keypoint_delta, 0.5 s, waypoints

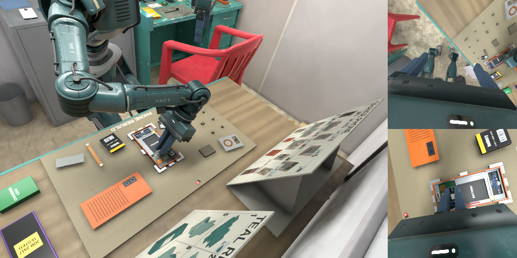R -32 575 453, -43 84 -33, -63 -1 78, 11. L 70 341 794, 0 100 0, -25 0 -97, 110. Base. Camera 614, 9 72 69, 99 -12 0

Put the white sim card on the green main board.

R496505498503503505509504498 B499500500
